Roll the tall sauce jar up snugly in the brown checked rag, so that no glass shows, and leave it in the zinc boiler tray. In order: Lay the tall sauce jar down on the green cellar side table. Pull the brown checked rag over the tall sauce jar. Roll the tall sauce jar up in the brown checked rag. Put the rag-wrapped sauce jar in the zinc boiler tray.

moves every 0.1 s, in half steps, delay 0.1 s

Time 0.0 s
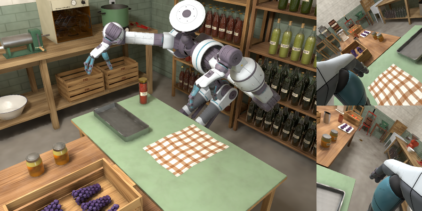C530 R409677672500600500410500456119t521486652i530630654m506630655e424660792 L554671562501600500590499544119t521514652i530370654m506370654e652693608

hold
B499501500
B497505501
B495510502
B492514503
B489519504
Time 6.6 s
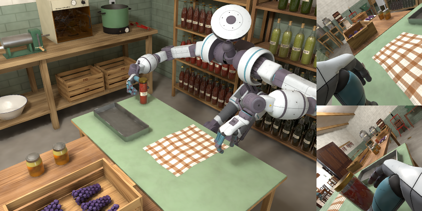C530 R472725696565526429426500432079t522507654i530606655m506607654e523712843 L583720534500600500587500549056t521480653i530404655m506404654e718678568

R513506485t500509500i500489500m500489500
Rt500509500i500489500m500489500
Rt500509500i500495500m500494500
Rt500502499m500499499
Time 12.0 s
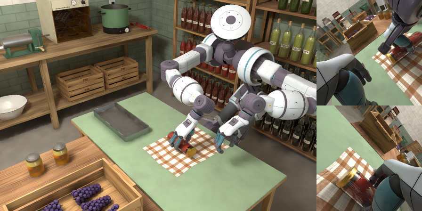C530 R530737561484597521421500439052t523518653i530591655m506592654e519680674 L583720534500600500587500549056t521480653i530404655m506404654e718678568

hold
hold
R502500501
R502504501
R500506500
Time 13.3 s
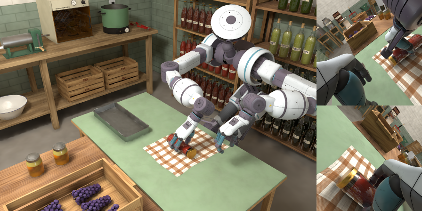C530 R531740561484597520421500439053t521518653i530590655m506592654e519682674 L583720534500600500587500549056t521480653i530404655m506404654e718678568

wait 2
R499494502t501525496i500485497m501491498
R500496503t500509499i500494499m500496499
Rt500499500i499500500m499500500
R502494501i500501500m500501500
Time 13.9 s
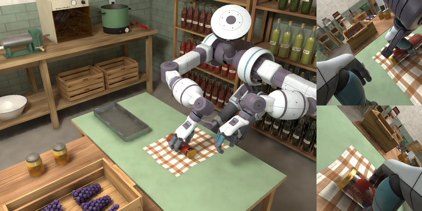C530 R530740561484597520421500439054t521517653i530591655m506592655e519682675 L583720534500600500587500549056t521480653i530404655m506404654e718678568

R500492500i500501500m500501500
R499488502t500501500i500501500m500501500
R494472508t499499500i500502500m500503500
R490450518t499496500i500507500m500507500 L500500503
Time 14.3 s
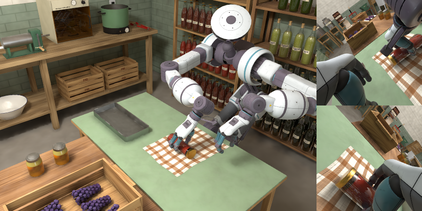C530 R530739561484597520421500439058t522515653i530594655m506594655e518682675 L583720534500600500587500549056t521480653i530404655m506404654e718678568

R488432532498500499500t499494500i500510500m500508500e471464528 L500504518
R497430547497498497500t500498500i500507500e461444540 L497508537
R514454570495494493500t500501500e448448558 L497512556
R535486588491492489500t501503500e441482573 L495516567
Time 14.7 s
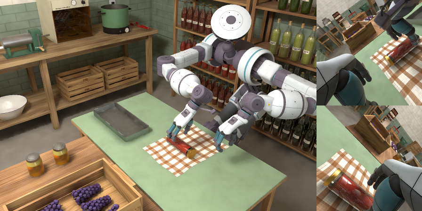C530 R529725569485597518422499438071t521511653i530603655m506602655e513674680 L582721539500600500587500549056t521480653i530404655m506404654e719679568

R546508597489492488500e439516584 L496520576
R550514598489490485500t500501500e447528578 L495522583
R550516598489490485500e452532578 L497524584
R550518595490492487500e457534579 L497526581
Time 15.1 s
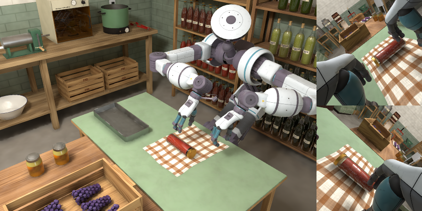C530 R539726589492599508426499433069t521513653i530603655m506602655e500674697 L582726556500600500587501549056t521480653i530404655m506404654e720680569

R548522588492492488500e466536571 L495532567
R544532577493494489500e473540559 L497542550
R533546554497496492500e485540540 L498548527
R521552528498498496500e493534520 L499542507
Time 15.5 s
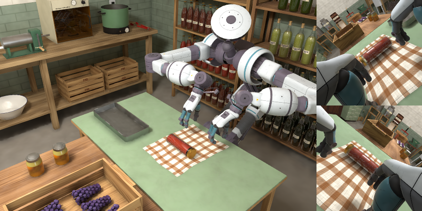C530 R548731606499600500430499429069t521513653i530603655m506602655e493681711 L581733569500600499587501549056t521480653i530404655m506404654e720680569

R514548512 L500536500
R509536505 L500526500
R505518504 L500514500
hold
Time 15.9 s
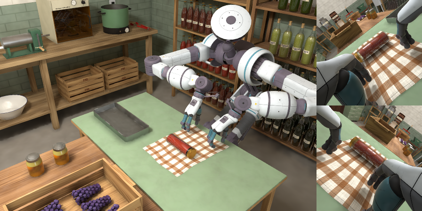C530 R551739608500600500430500429069t521513653i530603655m506602655e492687714 L581740569500600500587500549056t521480653i530404655m506404654e719680569

L500500500
hold
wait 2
R500500497
hold
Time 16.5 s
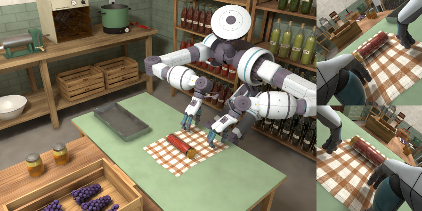C530 R551740609500600500430500429069t521513653i530603655m506602655e492688714 L581740569500600500587500549056t521480653i530404655m506404654e719680569

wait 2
Rt500503500i500497500m500496500 L500502500
R498502499t500505500i500496500m500495500 L498508499
R500504497i500496500m500495500 L497512497
R500506497t500504500i500496500 L498514499
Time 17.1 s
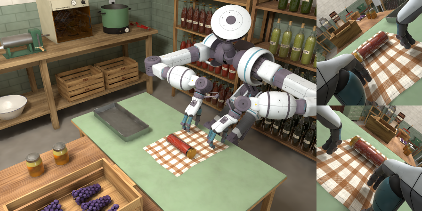C530 R551740608500600500430500429064t521516653i530600655m506599655e492688714 L581741569500600500587500549056t521480653i530404655m506404654e719680568

R500506500t500506499i500495499m500497499 L501514498
R500508500t500500499i500498500m500499500 L500514500
R500510500t499500500 L500514500
R500516500t500499500i500501500m500501500 L500518500
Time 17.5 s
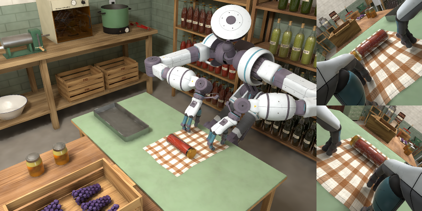C530 R551741608500600500430500429054t522521653i530595654m506595654e492689714 L581743569500600500587500549056t521480653i530404655m506404654e719680568

R498516499
R498514499 L501514498
R498514499 L501510498t502500501
hold
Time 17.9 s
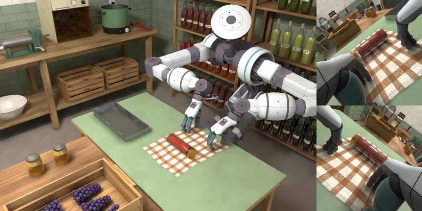C530 R551743608500600500430500429056t521519653i530596654m506596654e492690714 L581743569500600500587500549056t520480653i529404655m506404654e718679568

R498512499t501501501
Lt502501501
hold
Lt503501500
Ri500501501m500501501 Lt503502500
R498512499t500504500i500497500m500497500 L500510497t501497500i500503500m500503500
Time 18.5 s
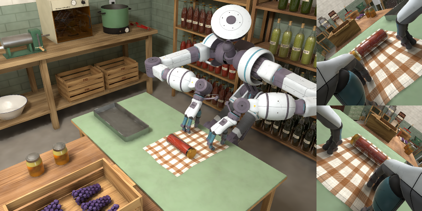C530 R551743608500600500430500429056t521519653i530596654m506596654e492690714 L581743569501600500587499549056t521480653i530404655m506404654e718679568

R495512496t500505500i500495500m500495500 L498510496t501495500i500505500m500505500
R494510495t500506500i500495500m500495500 L495510493
R494510495i500495500m500495500 L494510492i500505500m500504500
R494510495t501505500i500495500m500495500 L492510494t501495500i500505500m500504500
R493512496t501506500i500495500m500495500 L494508495t501500500i500505500m500504500
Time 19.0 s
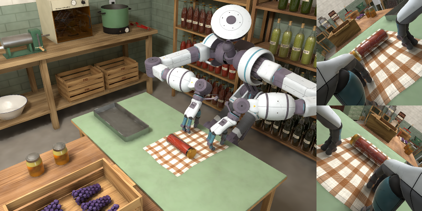C530 R550743608500600500430500429049t521522654i530591655m506590654e492690714 L580743568501600500587499549050t521479653i530408655m506409654e717678567

R493510496i500495500m500495500 L495508493i500505500m500504500
R493510496t500507500i500495500m500495500 L494510492i500506500m500504500
R492510494t500507499i500495500m500495500 L494510492i500506500m500504500
R492510494t500507499i500495500m500495500 L495510493i500506500m500504500
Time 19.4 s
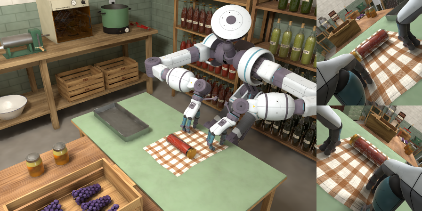C530 R549743607500600500430500429040t521525654i530586655m506584654e492690714 L579743568500600500587500549047t521481653i530414655m506414654e716677567

R492510494t500507500i500495500m500495500 L495508493i500506500m500504500
R493510496i500495500m500495500 L495510493i500507500m500504501
R493510496t500505500i500495500m500495500 L495510493i500507499m500504500
R491510495t500507500i500495500m500495500 L495510493i500507499m500505500
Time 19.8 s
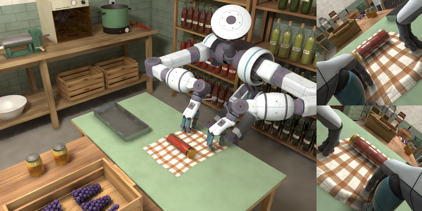C530 R548743606500600500430500429028t521530654i530580655m506578655e492690714 L578743567500600500587500549041t521481653i530420655m506419654e715676566

R492510494t500503499i500495500m500495500 L494510492i500507500m500505500
R492510494i500494500m500495500 L494510492i500506500m500505500
R492512494i500494500m500495500 L495510493i500506500m500505500
R493510496i500495500m500495500 L495510493i500506500m500505500
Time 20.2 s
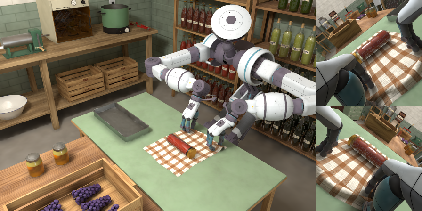C530 R547743605500600500430500429019t521533653i530573655m506571655e492690714 L576743566500600500587500549034t521481653i530428655m506425655e714675565

R493510496i500495500m500495500 L495512493i500506500m500505500
R493510496i500494500m500495500 L495512493i500507500m500505500
R494510498i500495500m500495500 L497510495i500507499m500505500
R497512497i500494499m500496500 Lm500505500
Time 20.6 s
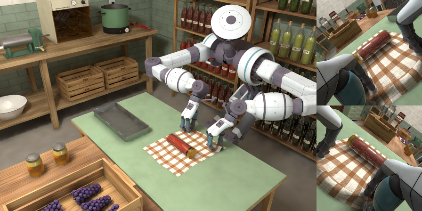C530 R546743604500600500430500429012t521533653i530566655m506565655e492690714 L575743565500600500587500549028t521481653i530435655m506432655e713674565

Rt501513498i499493497m500497498 Lm500505500
Rt502524494i499487494m500494496 Lt500492500m500501500
R497510500t504532490i499484492m501492495 Lt501480498i499508497m500503498
Ri499485493m501493497 L500512497t502469494i499514494m500507496
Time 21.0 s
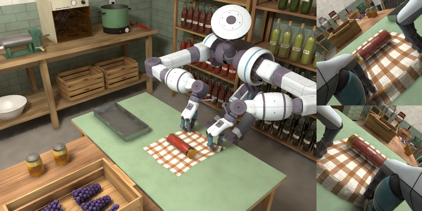C530 R545743604500600500430500429000t521540652i530558653m506559653e492691714 L575743565500600500587500549022t521481653i530440654m506437655e712674564

Lt503465491i498517492m501510495
Rt504525491i500483492m500494497 L500508497m501509497
Rt504526491i499483492m500493497 Lt502476493
Lt502476493
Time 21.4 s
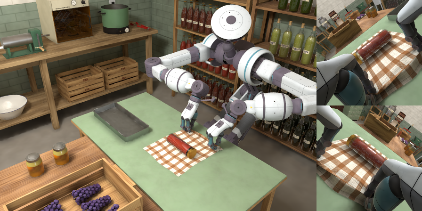C530 R545743604500600500430500429000t521542652i530558653m506558652e492691714 L575744565500600500587500549000t522463652i531445652m507445651e712674564

Rt504526491 Lt502475492
Lt502475492
Lt502475492
R494502495 L497502495
R486486488501500498500 L488486490500500500500
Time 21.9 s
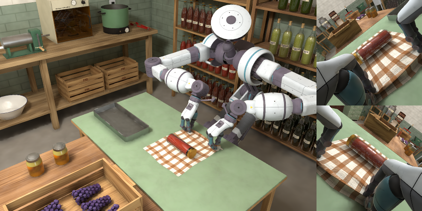C530 R545743604500600500430500429000t521543652i531558653m505557653e492691714 L575744565500600500587500549000t522462652i531444653m507446651e712674564

R479466482t504526490 L479466482501500498500t502475492
R473446479501500498500e498466496 L473446479
R465438476503500497500e499456492 L465438476503500497500
R459434468504500495500 L458436469502500494500
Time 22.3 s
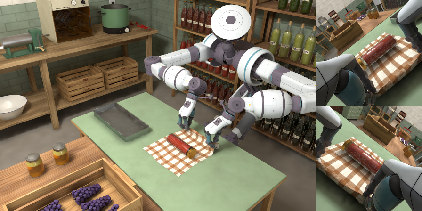C530 R540735600501600502430502429000t521543652i531559653m505557653e492687714 L571736561501600501587499549000t522461652i531444653m507446652e709670563

R452444461505500494500 L452442461504500493500
R443450456506500492500 L444448458505500491500
R438458455509500489500e508472478 L440458454506500487500
R437464454509500489500e511472475 L438464452507500485500
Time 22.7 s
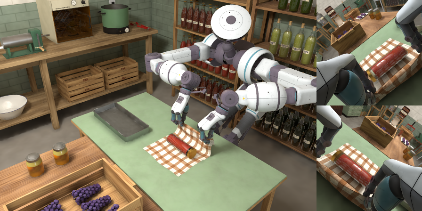C530 R530724592506600507430509429000t521543652i531559653m505557653e493680711 L560724553507600504587492549000t522461652i531444653m507446652e697657559

R438474452509500489500e514480468 L437474454507500485500e407442489
R441486452510500488500e518488463 L440486454507500485500
R441498455510500488500 L441500455507500485500
R443506456512500489500 L443508456507500485500
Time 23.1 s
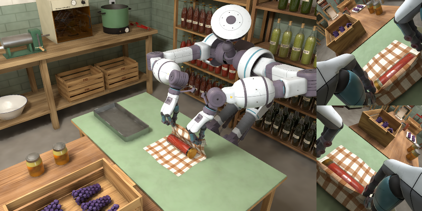C530 R518719583516598516432522430000t521543652i531559653m505557653e496675704 L548719543519598511585479548000t522461652i531444653m507446652e677644556

R449516462512500489500 L449516462507500485500
R455524464512500489500 L456524465507500485500
R462532470509500489500 L464532472509500487500
R471534478508502491500 L470534477508500488500
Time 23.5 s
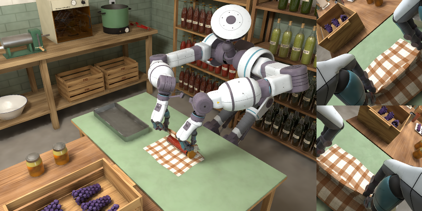C530 R508723575524594525435535433000t521544652i531559654m505557653e502676695 L538723536530594517582466546000t522461652i531444653m507446652e657639556

R477534483508502494500 L477534483505500491500
R483528489507500495500 L483528489501500493500
R491518492 L491518492501500496500
R497508497500500500500i497482492e501496498
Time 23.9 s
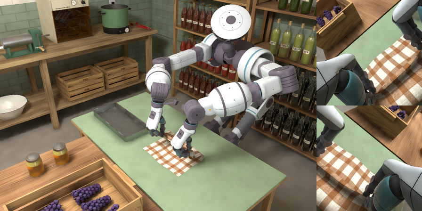C530 R503729572530591530437542435000t521544652i531559654m505557653e507679688 L534730532536591520579459545000t522460652i531444653m507446652e645640556

hold
hold
R500500500t504527490
hold
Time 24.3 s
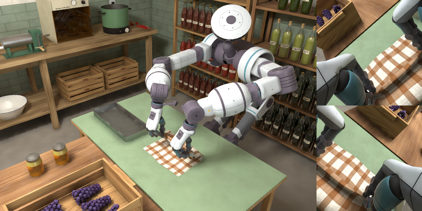C530 R503730572529591530437542435000t521543652i531558653m505557653e507678687 L533730532536591521579459545000t522460652i531444653m507446652e644641556

Li497514493
L500502500t512476493i499496501m499498501
Lt538461486i503454506m497465512
Lt554447472i506416494m497421508
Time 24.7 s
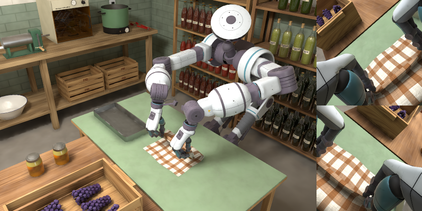C530 R503730572529591530436542435000t521543652i531558653m505557653e507678687 L533730532536591521579459545000t526454651i532436655m506442653e644641556

Lt546444458i505403469m500384479
Lt517448452i503427461m502405463
Lt500464463m502452471
Lt493482483m501486488
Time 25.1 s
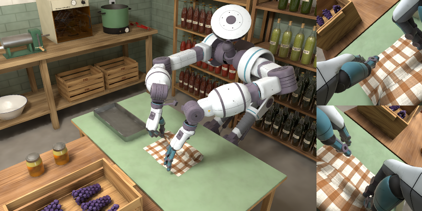C530 R503730572529591530436542435000t521543652i531558653m505557653e507678687 L533730532536591521579459545039t584384601i537329627m506320636e644641556

Lt491494497i500497496m501494494
hold
Rt503522492i498488494m501499498 L503500505499498502500t496498500i500499499
Rt501498501i500516504m500523504 L508502515495498506500
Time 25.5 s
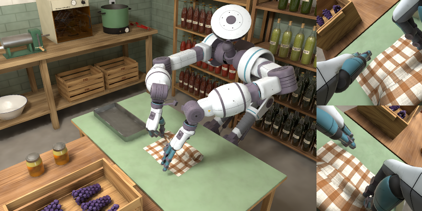C530 R503730572529591530436542435000t521543652i531558653m505557653e507678687 L533730532536591520579459545035t573373592i538323620m507311627e644641556

Rt500467503i500549504m499549504 L515504529491498513500
Rt501452502i498558501m500558501 L519506540487496521500
Rt500461500i498539498 L522508548485494524500t501500500e578506495
Rt500478497i498520496 L526510553484494525500e578516495
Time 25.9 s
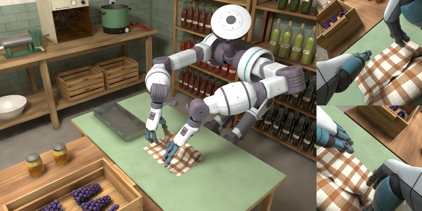C530 R503730572529591530436542435081t521508655i531609657m505611656e507678687 L536731539525596514582471550035t573372592i538322619m507311626e653640556

R496492502 L526512556482496527500t499500500e578516498
R489476504t500496499 L526514556482496527500t496499500e572522499
R478458507m500501500 L527512557482496527500
R466448513497500503500 L527512557482494527500t498499500
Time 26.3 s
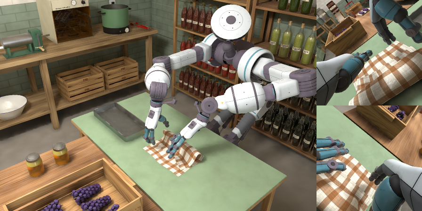C530 R502727572529591530436542435105t521495653i530621654m505621655e507677688 L541734550506600501583494555036t575373592i538322619m507311626e669643555

R452452522491498508500 L529514556482494527500t497498500
R433468532484498515500 L526516556484494525500t498499500
R421488540477498520500 L524518555484496525500t499500500
R417496545476498522500e446510594 L524522555482496527500
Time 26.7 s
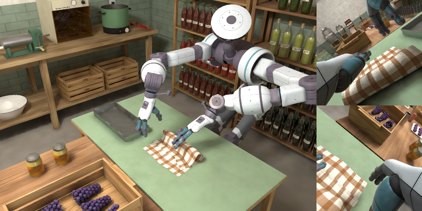C530 R490718577521595523434531432106t521495653i530621654m505621655e502673695 L545736561486598488579518558035t572372592i538323619m507311626e681652555

R421500543476498522500e452508590 L522530551486496522500t501500500
R429498537479498522500e462510581 L516536537491496513500
R439500532482498518500e471514568 L509540521495498506500
R448502524485498514500e479512558 L504536511
